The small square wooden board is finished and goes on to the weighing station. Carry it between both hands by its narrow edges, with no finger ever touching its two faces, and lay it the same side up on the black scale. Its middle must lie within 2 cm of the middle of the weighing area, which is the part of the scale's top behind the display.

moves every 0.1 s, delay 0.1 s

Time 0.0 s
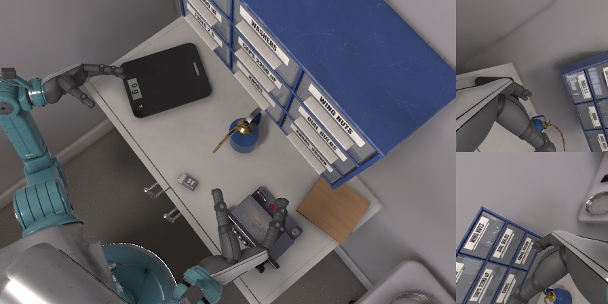C576 R508674275511497599592539491096t515488623i521606624m504606625e520686176 L432722345592484464461458418096t515512623i521394624m504394625e377783307

hold
Lt505497501i501496499m500499500
Lt529479502i504484492m500489498
Lt553446491i508471482m501472492
Lt548418470i511466473m501461482
Lt525427464i509476479m501465477
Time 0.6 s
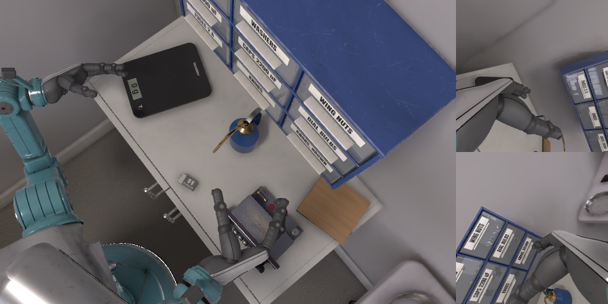C576 R508674275511497599592539491096t515488623i521606624m504606625e520686176 L432722345592484464461458418095t547490625i525380618m504380623e377783307

Lt501454474m501480483
Lt494478486i502493491m501490489
Lt495490494
Lt497496498
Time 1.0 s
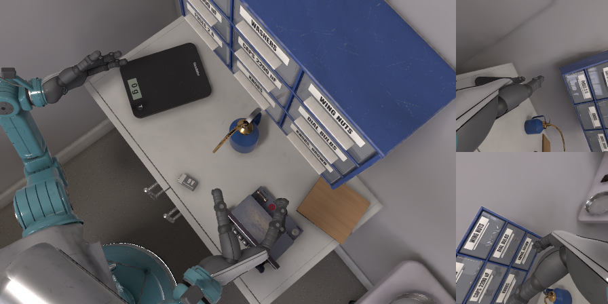C576 R508674275511497599592539491096t515488623i521606624m504606625e520686176 L431722345592484464461458418051t572417589i534357597m506345600e377783307

Rt505503501i501504499m500501500 Lt498498499
Rt529521502i504516492m500511498
Rt553554491i508527484m501525493
Rt548582470i510532476m501541479
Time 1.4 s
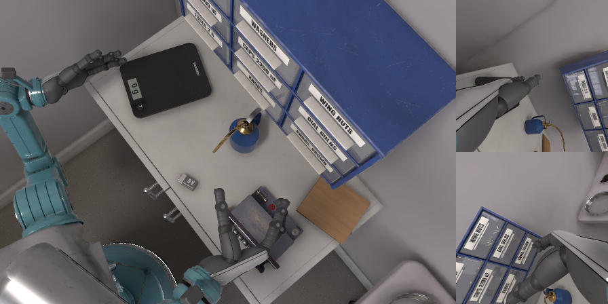C576 R508674275511497599592539491096t525494625i523610623m504610625e520686176 L431722345592484464461458418048t569412587i534356596m506343598e377783307

Rt525573464i509526476m501537476
Rt501546474m501522481
Rt495522486i503508490m501509491
Rt495510494
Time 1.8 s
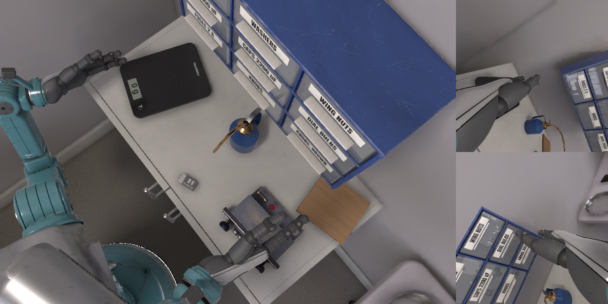C576 R508674275511497599592539491055t574578592i533642599m505654601e520686176 L431722345592484464461458418048t568412586i534356596m506343598e377783307

hold
R499496500e500501502 L499497500e488494495
R497488499e500500505 L498489499e471482487
R497480498500500499500e498496505 L498481499500500499500e461470484
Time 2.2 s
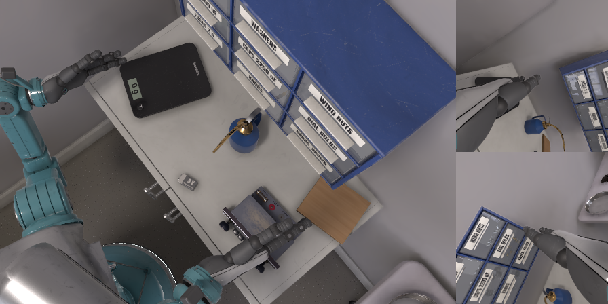C576 R508674275511497599592539491049t569588586i534645594m506657597e520686177 L431721345592484464461458418048t568412586i534356596m506343598e375783306

R498477499e496493503 L499477499e463465486
R502481501e496493502 L501481500500500500500e469466488
R503489502500500501500e498498502 L502488501e474473491
R503498501e501504503 L502496501e482484494
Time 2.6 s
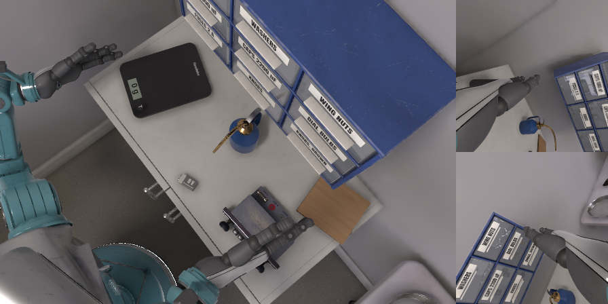C576 R507665274511497599592538491048t569588586i534645594m506657597e519684178 L431712345592484464460458418048t568412586i534356596m506343598e360769301

R503502501
hold
hold
hold
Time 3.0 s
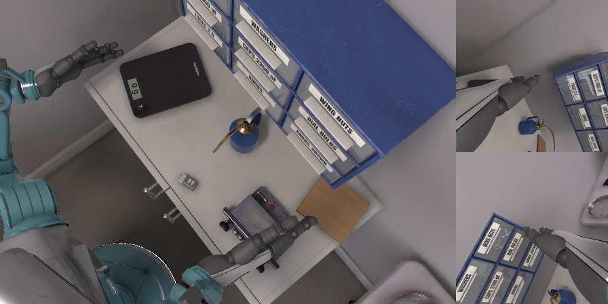C576 R508665275511497599592539491048t569588586i534645594m506657597e519685179 L432712345592484464461458418048t568412586i534356596m506343598e356765299

R503501500499499500500 L505502499500501500500
R506502499499498501500 L512504497500503500500
R511505498498496501500 L523506493499507499500
R516508499496494501500 L534508488499511498500
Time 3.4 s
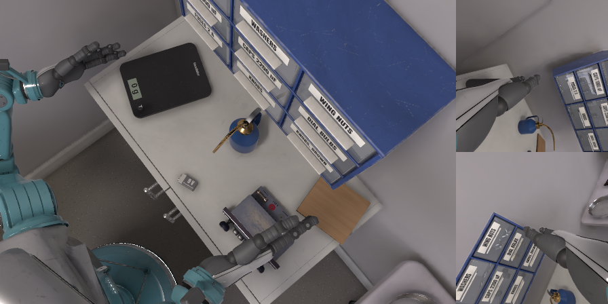C576 R509665275510498599592539492048t569588586i534645594m506657598e519686178 L434712344591484462459458419048t568412586i534356596m506343598e356765300

R521511498495493501500 L543506484500513496500
R522513497495491502500 L548502480501514495500
R522515496495491501500 L548496476501514494500
R522516496495491501500 L547491473501513494500
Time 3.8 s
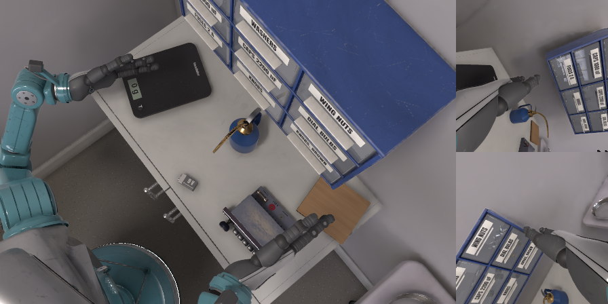C576 R516669274499504600591541499048t569588586i534645594m506657598e522691171 L450714337582479446443461428048t568412586i534356596m506343598e363767306

R522517497495491500500 L545487471501513494500
R522518497495491500500 L543485469502513494500
R521520496495491500500 L540483467502512494500e530494528
R521522496496491500500 L537481464503512495500e531491528
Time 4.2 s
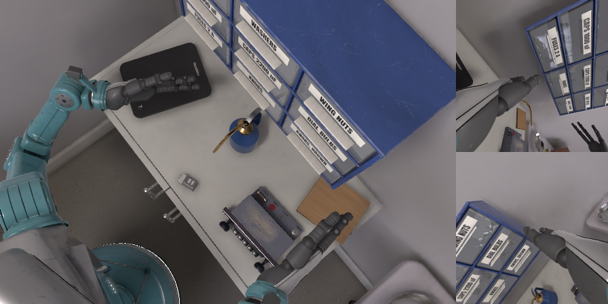C576 R525677272486511598591542508048t569588586i534645594m506657598e523698163 L469709324567474431426468441048t568412586i534356596m506343598e373766317

R522524496496491499500 L534481461504512497500e531486530
R523527496496490499500 L532483459505511499500
R524531496496489498500 L531487457505510501500
R524536495496488497500 L530492456507509504500
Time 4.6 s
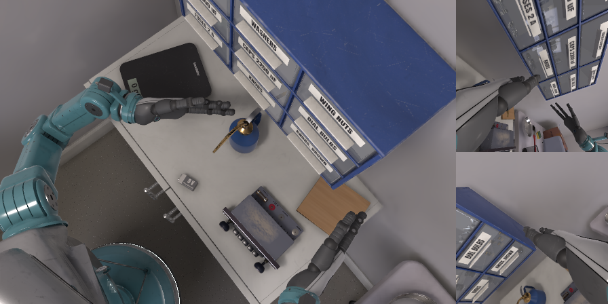C576 R534687270473517595589542518048t569588586i534645594m506657598e523705158 L483702308553475419415475453048t568412586i534356596m506343598e386761330

R525541495496488495500 L530500457509506507500e540476524
R524545495497488494500 L531509460510503511500e545480517
R522547494497488493500 L532517466510500513500e548485509
R519547494498489493500 L532521472510497515500e548489502
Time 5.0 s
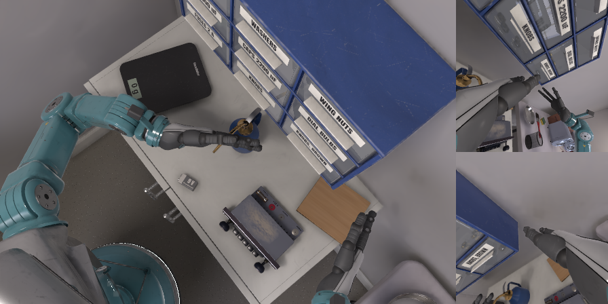C576 R543704268458524587587538531048t569588586i534645594m506657598e523714155 L495702289546489412413472459048t568412586i534356596m506343598e402751340

R516545495499491492500 L533524478510494515500
R513543495499492492500 L533525482509491514500
R511541494499493492500 L533527484508490514500
R510540494499493492500 L533527486508489514500
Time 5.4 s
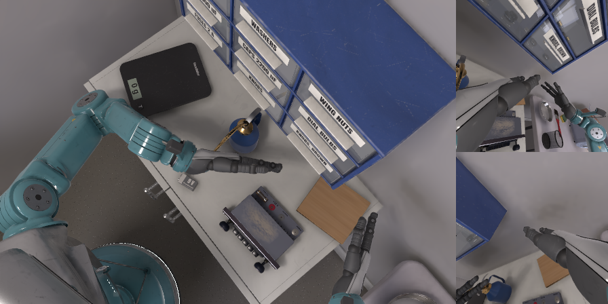C576 R550724265449531580585530543048t569588586i534645594m506657598e521724154 L509713279552511415424461448048t568412586i534356596m506343598e422748338

R508538495500493492500 L533527487508488513500
R507537495500494492500 L533528488507487512500
R507538494499495492500 L533531489506487512500
R506537494499495492500 L533534490506487512500
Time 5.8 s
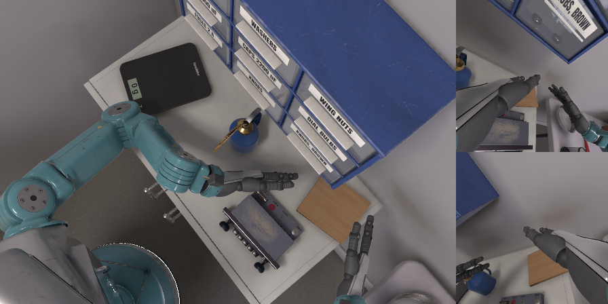C576 R554740263445537575584520551048t569588586i534645594m506657598e519733155 L524725274561531427442455432048t568412586i534356596m506343598e439747330

R505535495499495492500 L533538493506487511500
R504533495499496493500 L533540497505488510500e522500478
R504528496499497494500 L528538501504489508500e516500482
R503521497500498495500 L523533504504491507500
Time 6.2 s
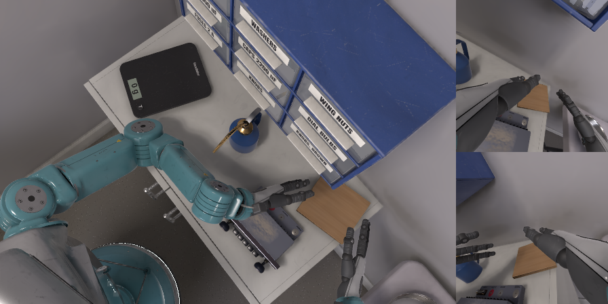C576 R556755260445544571582512556048t569588586i534645594m506657598e516740157 L538742271567547442463453420048t568412586i534356596m506343598e451747319

R501514498500499497500 L515525504503494505500
R501509498499499498500 L509516503
L503508503
L501502501500499500500
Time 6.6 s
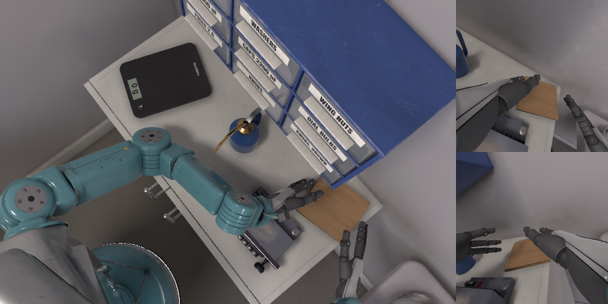C576 R557762259446548569581508558048t569588586i534645594m506657598e515742158 L545753273568554450474454415048t568412586i534356596m506343598e454748315

hold
hold
hold
R501505500500500499500 L502504498500499500500
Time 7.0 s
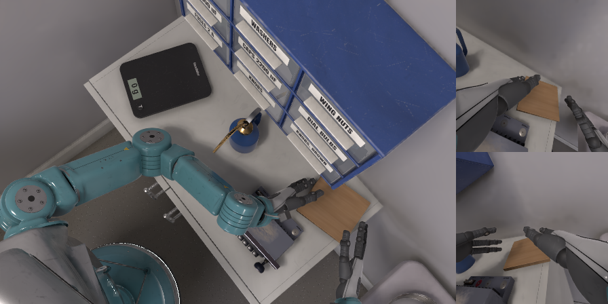C576 R557763259445548569581508558048t569588586i534645594m506657598e515742158 L546753273569554451475454415048t568412586i534356596m506343598e454748314

R502510499499500498500 L505509496500497500500
R502516498 L506515495500497500500
R501519499499500498500 L506517496500497500500
R499516501 L505515496
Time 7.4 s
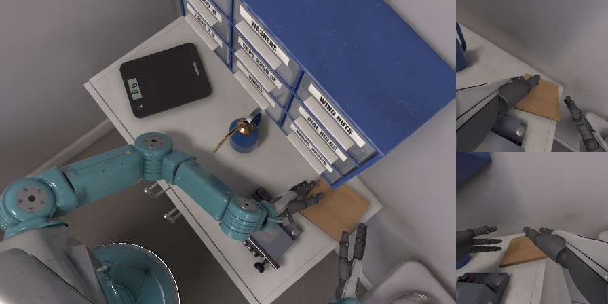C576 R558768259446550568581507558048t569588586i534645594m506657598e515744158 L548758272570554453478454414048t568412586i534356596m506343598e455749312

R497511502 L505510497
R495505503 L505505496
R494502504 L505502496
R494501505500498500500 L506501495499501499500m498501502
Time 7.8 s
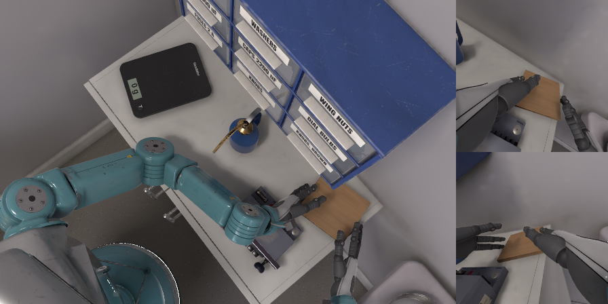C576 R556771260447551568581506558049t569588586i534645594m506657597e513746159 L550761270571554454479454413049t568412586i534356596m507342596e455751309

R494501505500497501500 L505500494498502498500e501498500
R494501505500497501500 L503499495498503498500m498502503
R495500504500496501500 L502499496
R496499503m501497505 L502498497m500505507
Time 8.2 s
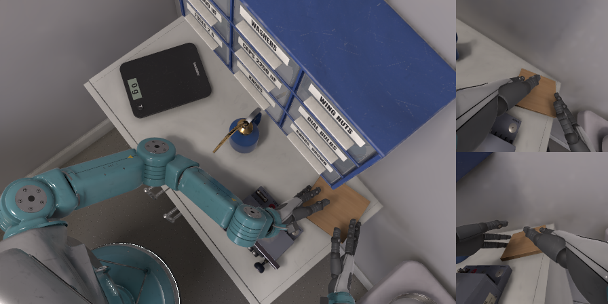C576 R554772261445550567579507560050t569588586i534645594m504660593e513746160 L551761269571553453477454414050t568412586i534356596m505340593e456750309

R496497503500498500500m502495507 L502496497499502499500m500506508
R497491502m503494509 L501490498m501507510
R497485502m504494509 L501484498m503508511
R496480503m506494507 L501480497m504509512
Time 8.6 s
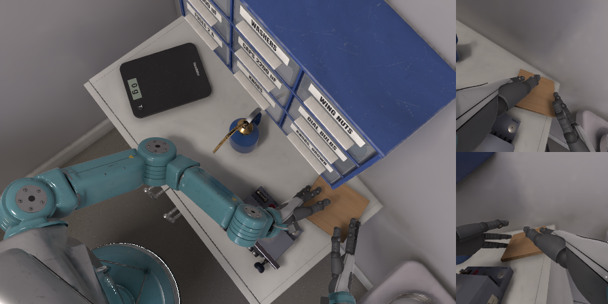C576 R554769261445550567579507560049t569588586i534645594m502659595e514745160 L551759269571553453477454414050t568412586i534356595m502340592e456749309

R496481502m506494507 L502480497m505509512
R496485502m507493509 L502484497m506509511
R496490502m508492510 L502488497m506509511
R496494503 Lm507509511
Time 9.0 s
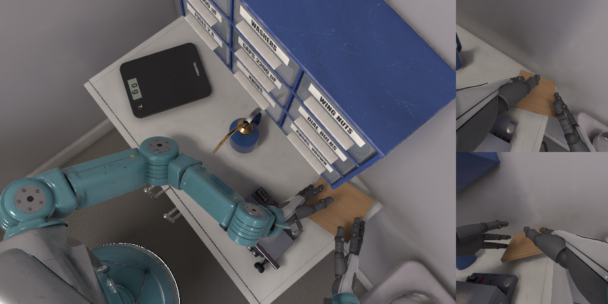C576 R554763261446551567580507560050t569588586i534645594m503660594e515742158 L551752269571553453478454414049t568412586i534355595m502342596e459746309

Rm508491511 Lm508509511
Rm507491512
Rm507490512 Lm508510511
Rm507489513 Lm507510512
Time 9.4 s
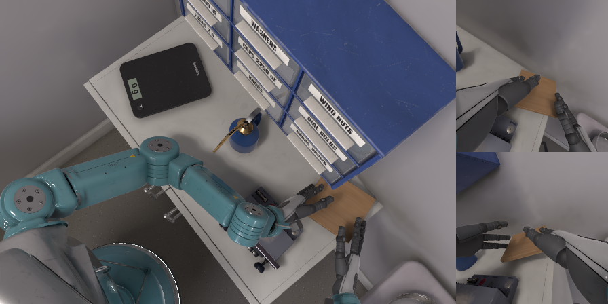C576 R555762261446550567580507560050t569588586i534645594m505660594e515742158 L551751269571553453478454414049t568412586i534355595m504342596e459746308

Lm507510512
Rm508489512 Lm507511512
Lm507512513
Rm508490512 Lm507512513
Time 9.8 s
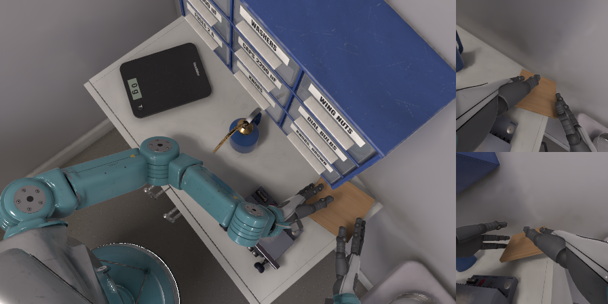C576 R555762261446550567580507559049t569588586i534645594m505658597e515742158 L551751269571553454478454414049t568412586i534355595m505342596e459746308

Rm508490512 Lm507512513
R492498502m508489513 L500496495499505498500
R490495498 L497493493499506498500m507512513
R484490492501494501500m508489512 L491489489499509498500m507512514
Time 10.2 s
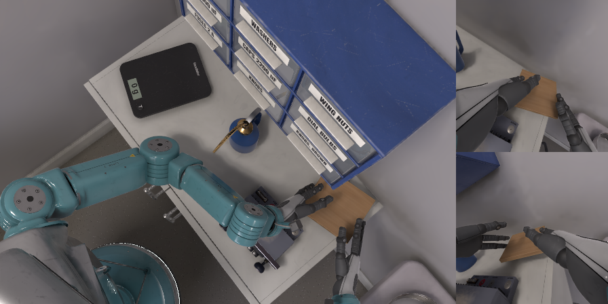C576 R555761260446550568580507559049t569588586i534645594m505657597e515742158 L551751269571553453478454414049t568412586i534355595m506342596e459746309

R478484485501493501500 L484483486499513499500e496496512
R471479478501492502500m508489511 L476478484499517499500m506513515e494495516
R465477474502492502500 L468476483499520499500e491497518
R460478473503491502500 L463476484499521499500m506514515e488498519
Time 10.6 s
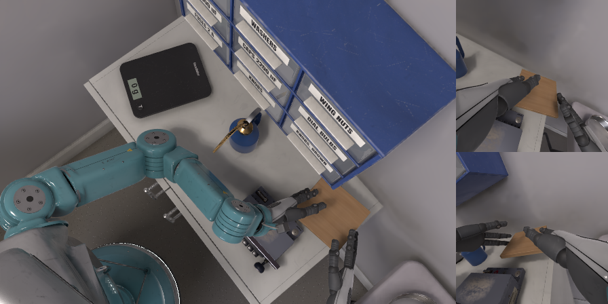C576 R547754252443549566579507561048t569588586i534645594m505657598e514740148 L542744265563553444466454418049t568412586i534355595m506342596e458744313

R456480475503491502500 L460479487499522499500e486498521
R454482479502491502500 L458481490499523499500
R452484483502490502500m508491510e489492474 L456483494499524499500
R450485486503490502500e489492477 L455484498499524499500
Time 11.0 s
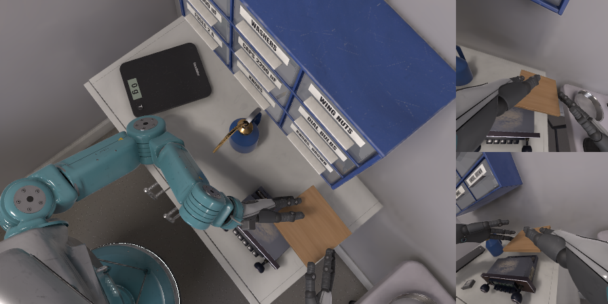C576 R531746241440546565575506565048t569588586i534645594m505656599e509737132 L524736262547554430447454429048t568412586i534355595m505343598e453743321

R448487490503490502500e490494481 L453486502499523499500
R447490494503490502500m509492509 L452489506499523499500
R447492499503490502500 L451490511499522499500m508512513
R446494504502490501500 L451492514499521499500
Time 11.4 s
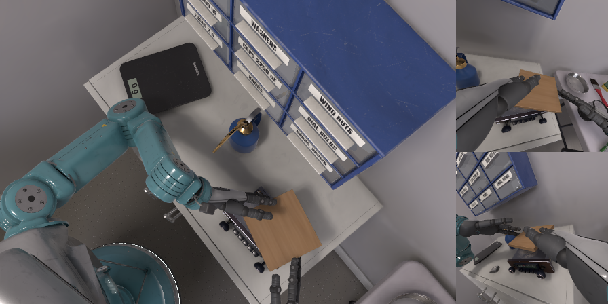C576 R511741236435542563571505570048t569588586i534645594m506656600e503733121 L504731265527555421431454444048t568412586i534355595m504344598e442742331

R447497509502490501500m507493507 L452496517499520499500
R450500514502491501500m506494506 L454499520499518499500m509512512
R451503518502491501500m505495505 L455502523499517499500m509512512
R454505523502491501500m505496504 L457505525498515499500
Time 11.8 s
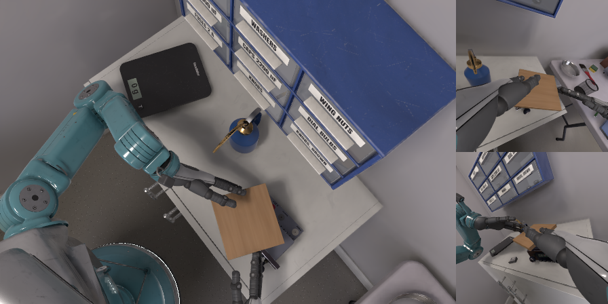C576 R492740238430540560566504575047t569588586i534645594m508654601e502733119 L484730275511556418421455458048t568412586i534355595m504344599e423741342

R458508527502491501500m504496504 L460508527498512499500m510511511
R463510531501491500500m504497504 L464510528499510499500m510510511e440502499
R467511533501492500500m503497503 L468511529e450508491
R470512538501493500500 L471512532m511510511e459517485
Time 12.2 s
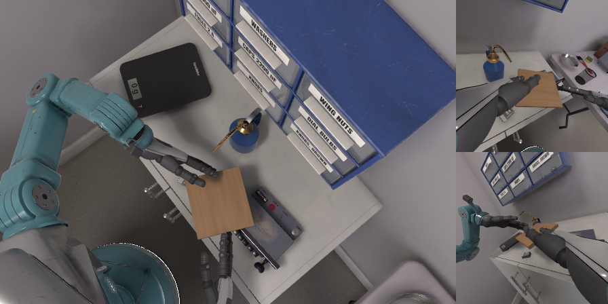C576 R477744249426538556561503579048t569588586i534645594m508656599e505743130 L468734288504556417418455466048t568412586i534355595m504343598e396740346

R472513543500493500500 L472513536e468523480
R474512548500493500500m503497503 L473513540499504500500e476524479
R477511552500493500500 L474512542499503500500e482520481
R479510553 L477511542499502499500m511511511e481509487
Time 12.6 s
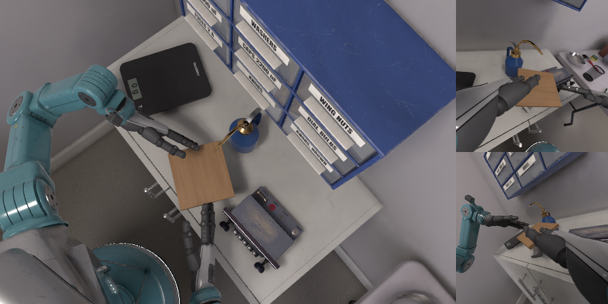C576 R467749266424538553558503581048t569588586i534645594m506656598e505755151 L457739306504556417418454465049t568412586i534355595m505343598e381748339

R481508554500494499500m504497504 L480510542499501499500e481499492
R482506554500494499500 L481508543499501500500e481491497
R483505555 L482506543499501500500e485487501
R483505555500495499500 L484506543499500499500e490489502
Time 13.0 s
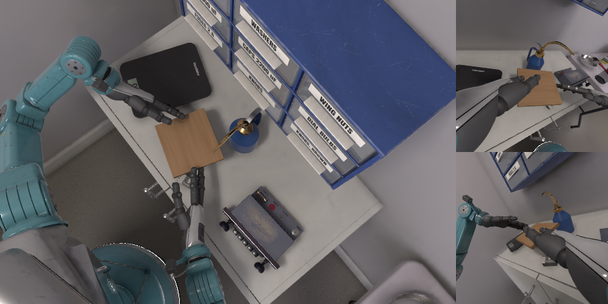C576 R461752287423538550556503583049t569588586i534645594m505658596e503760174 L449742326509556418421454460048t568412586i534355595m505344599e372749334

R484504555500495499500 L485506543499500499500m511509509e490485504
R483504555500495500500m505494508e495478553 L485506543500500499500e493484506
R483505554500495500500e501466552 L486506543500500499500e499486508
R484506554500495499500m505493509e501457551 L487508543499500499500m511509509
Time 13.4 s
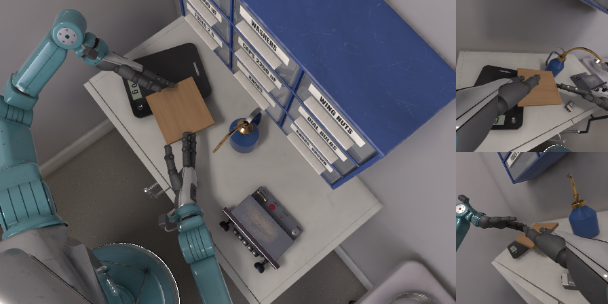C576 R456755309422539549554504584049t569588586i534645594m505659595e499757195 L443745346515557419424454455048t568412586i534355595m506344599e367744335

R485508553e495453552 L487510542499501499500m511509509
R485511548m506494507e486460547 L488514537499501499500
R487515540500496500500e479473540 L491517529500501499500m511509510
R488515528m507494507 L494518519500502499500
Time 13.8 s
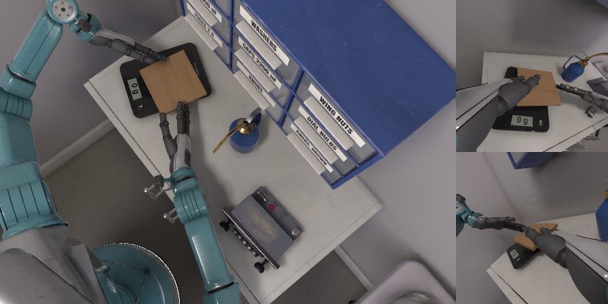C576 R453760330421540548553505584049t569588586i534645594m504657597e496742214 L438750364519556420427454450049t568412586i534355595m506343597e369739338

R490514516501496499500 L496517510499503499500
R491510507m507494507 L499513502m510511513
R492507502 L500510498m509512513
R492503500m508494507 L501506496
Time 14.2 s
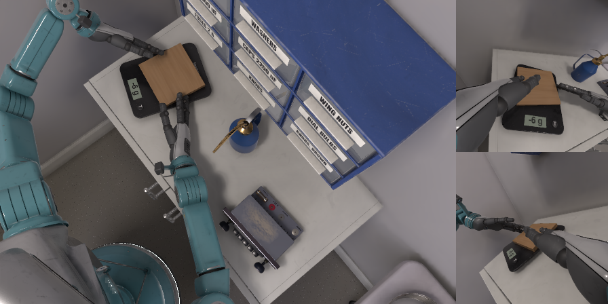C576 R452766337422540548553505584049t569588586i534645594m504657597e489739222 L436756370521556420428454448049t568412586i534355595m507342596e370739339

R491500498
Lm509508509
Rm506493508 Lm509508508
Lm508508507
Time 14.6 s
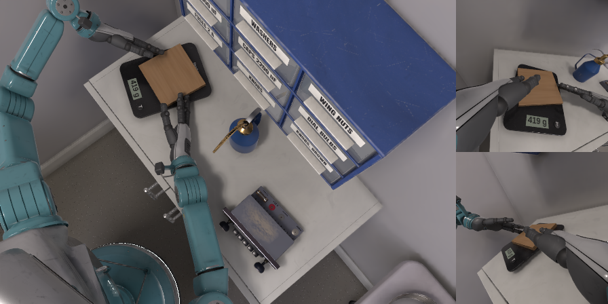C576 R452767337422540548554504584049t569588586i534645594m507658597e488740223 L436757370522557421428455447048t568412586i534355595m507344599e369739339

L501501494498505499500m508508507
R495498498500496500500m505492509 L501501498498504499500m508508507
R500498498500497500500 L501500501498503500500m508508506
R503498498500498500500 L501499504499502500500m507506504
